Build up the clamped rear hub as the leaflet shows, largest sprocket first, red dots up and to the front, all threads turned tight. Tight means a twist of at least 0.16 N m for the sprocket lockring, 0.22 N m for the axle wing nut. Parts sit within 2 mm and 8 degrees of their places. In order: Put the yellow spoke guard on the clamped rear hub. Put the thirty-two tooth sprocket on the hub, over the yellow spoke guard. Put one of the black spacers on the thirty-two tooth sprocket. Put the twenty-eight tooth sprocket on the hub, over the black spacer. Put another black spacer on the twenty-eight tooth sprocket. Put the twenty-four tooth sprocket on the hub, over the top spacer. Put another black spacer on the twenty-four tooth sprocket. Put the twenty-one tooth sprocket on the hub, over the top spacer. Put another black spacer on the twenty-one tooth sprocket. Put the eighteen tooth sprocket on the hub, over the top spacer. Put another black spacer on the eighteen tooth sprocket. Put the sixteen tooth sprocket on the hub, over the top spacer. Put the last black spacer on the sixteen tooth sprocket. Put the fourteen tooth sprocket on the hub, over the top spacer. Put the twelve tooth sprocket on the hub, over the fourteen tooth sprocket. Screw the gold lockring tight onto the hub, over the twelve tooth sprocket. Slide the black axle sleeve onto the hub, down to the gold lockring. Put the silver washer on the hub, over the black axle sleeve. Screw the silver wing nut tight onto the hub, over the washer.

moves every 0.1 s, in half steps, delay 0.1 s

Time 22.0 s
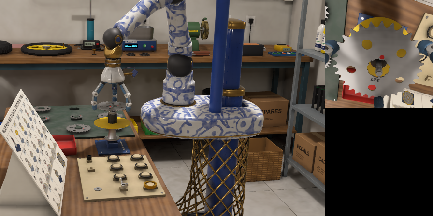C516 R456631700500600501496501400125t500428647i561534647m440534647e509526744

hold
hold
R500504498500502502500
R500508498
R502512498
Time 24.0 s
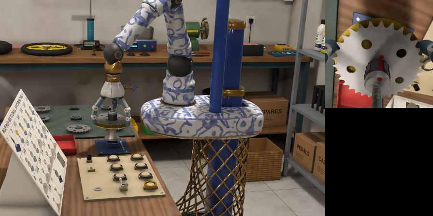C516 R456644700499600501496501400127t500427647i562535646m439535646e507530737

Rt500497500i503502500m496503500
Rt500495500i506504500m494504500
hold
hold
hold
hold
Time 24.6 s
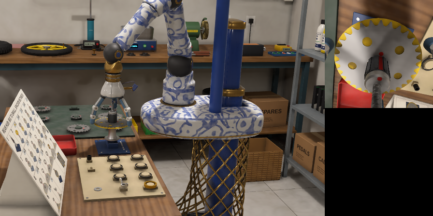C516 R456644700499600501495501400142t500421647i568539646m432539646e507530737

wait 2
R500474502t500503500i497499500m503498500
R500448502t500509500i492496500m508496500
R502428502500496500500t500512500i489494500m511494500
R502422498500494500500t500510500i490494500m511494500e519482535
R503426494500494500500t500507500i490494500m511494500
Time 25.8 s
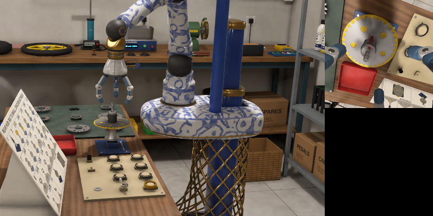C516 R460622691499600500502500400091t500441647i545526647m457525646e512526743

R543534411500494500500t500509500i490494500m510494500
R543544409498492500500t500509500i490494500m509494500
R543554411498492500500t500509500i495497500m504497500e511540433
R542558415498492500500t500512500i495498500m504498500e511544433
R542560415498492500500t500512500i496498500e509548435
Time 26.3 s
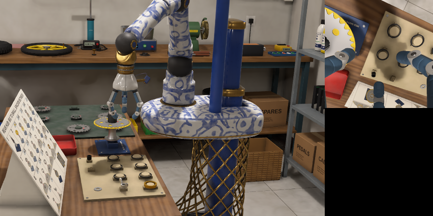C516 R470632670499600501508501400064t500454647i532518647m469518647e513534729

R540560415498492500500t500502499i496498499m504498499e507552436
R542560417498492500500t500504499i491495498m508495498e507556438
R542560417496492499500t500501500i500499500m499500500e506560442
R540560417496492499500t500506499i497498499m502499499e506566444
R538558418496492499500t500501500i503502501m496502501e504570446
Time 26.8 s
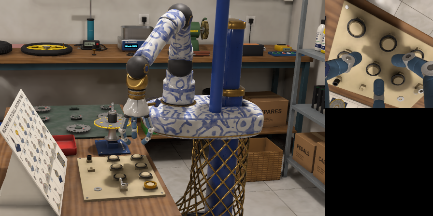C516 R482649646500600501516501401048t500464646i526515646m474515646e516552709

R535552426498494500500t500501500i500501500m500500501e502568454
R529542439498494500500t500501501i503502501m498501501e501560464
R518530456e499546476
R512522471496498499500e500530484
R506510487
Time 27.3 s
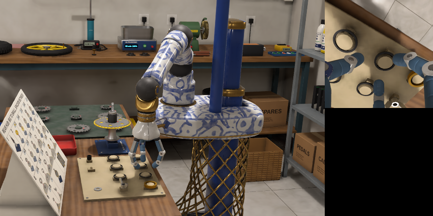C516 R489660630500600501521501402049t500467647i528517646m472516646e516567700

hold
hold
hold
R498510498
R496520497
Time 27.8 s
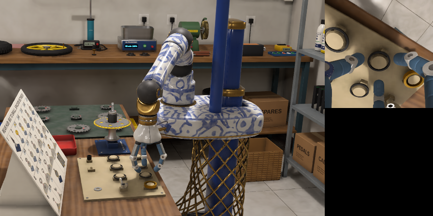C516 R490662629500600500521500402050t500467647i529517647m472516647e516567699

R496522497
R496518497
R498516500
R500514500
R500508500
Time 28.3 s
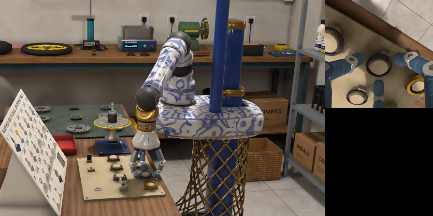C516 R489667628500600500521500402050t500467647i529517647m472516647e515571698

R500502500
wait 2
Rt500503500i498498500m502499500
Rt500506500i493496500m504498500
Ri494497500
Rt500506500i496498500m504498500
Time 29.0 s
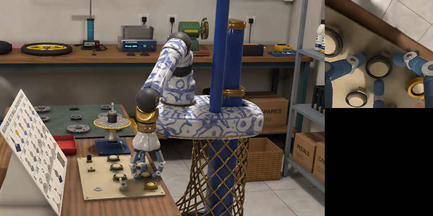C516 R489667628500600500521500402043t500471647i525515647m474515647e515571698

Rt500505500i501500500m504498500
Rt500501500i499499500m501499500
Rt500502499i496497499m503498499
R500492500
R500484502m502498499
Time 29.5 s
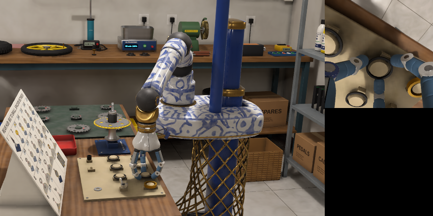C516 R489667628500600500521500402038t500474647i523514647m476514647e515570698

R500476502
R500468502
R498448502502502500500
R495428509502506500500
R488416525500508500500
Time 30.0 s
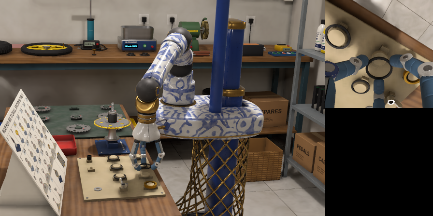C516 R489655629500600500520500402038t500474647i523514647m476514647e515565701

R482412542500508500500
R473420561500508498500e503428547
R465430576502508498500
R460438585502506500500
R457446587502506500500
